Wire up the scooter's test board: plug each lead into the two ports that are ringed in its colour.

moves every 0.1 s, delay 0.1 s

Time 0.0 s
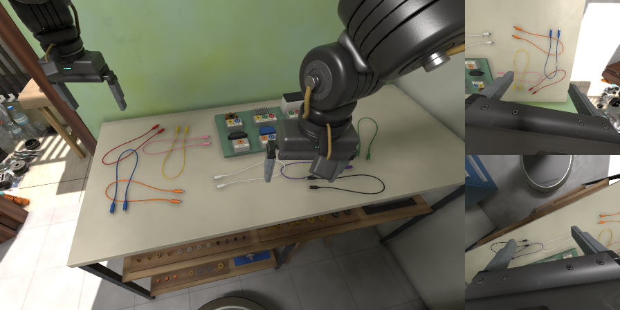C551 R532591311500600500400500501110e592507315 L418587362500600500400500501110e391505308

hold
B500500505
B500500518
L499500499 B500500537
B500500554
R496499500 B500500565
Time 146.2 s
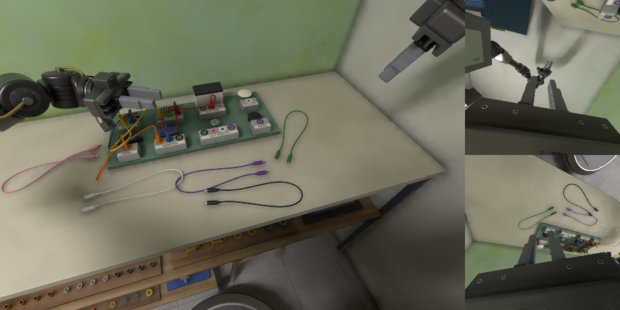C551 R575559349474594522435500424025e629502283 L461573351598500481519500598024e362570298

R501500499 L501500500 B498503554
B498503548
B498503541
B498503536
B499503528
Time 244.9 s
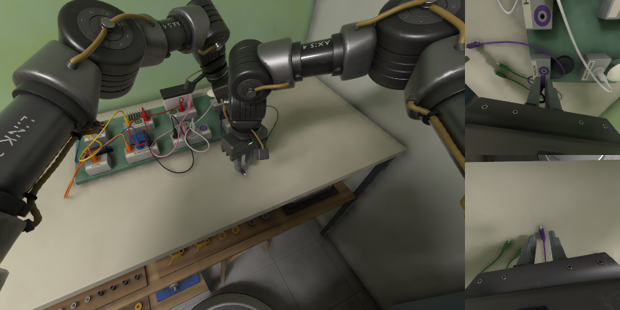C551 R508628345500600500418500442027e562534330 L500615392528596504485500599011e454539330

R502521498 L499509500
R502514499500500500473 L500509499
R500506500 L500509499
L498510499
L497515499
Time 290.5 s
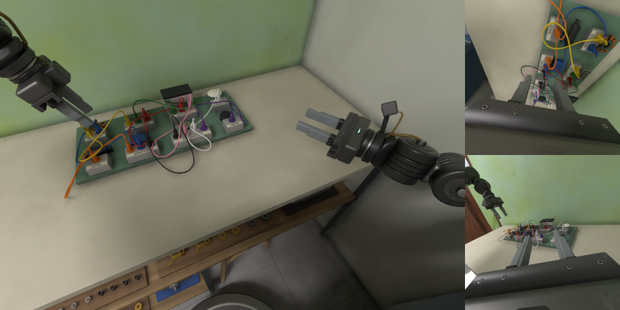C551 R541586350419500558558500581044e648558283 L418586351531594514460500592044e361521290

done
